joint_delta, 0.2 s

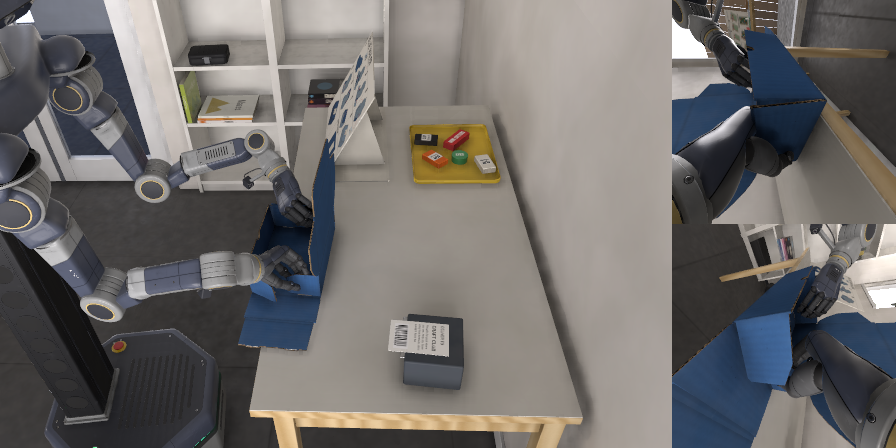R joints -9 18 25 94 38 -80 -108, 553 -173 836, 64 -6 -77, 14 99 4, 0, tips 14 39 124, 20 52 126, 4 52 124, -13 51 122, -28 50 109. L joints -4 27 3 75 49 -70 -121, 606 50 831, 73 -17 -67, 21 98 -3, 5, tips 15 -36 123, 21 -56 124, 4 -57 124, -13 -57 121, -28 -57 110. Torso joints 548. Base. Camera 600 -1073 1768, 4 76 -65, 99 -10 -5

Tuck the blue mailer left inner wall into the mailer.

R501502500494500500500501t502512497i500490496m500498499r500498499l502499499 L501496501482509511481495t502487496i500505498m500502499r500502499l501503499 B500500500
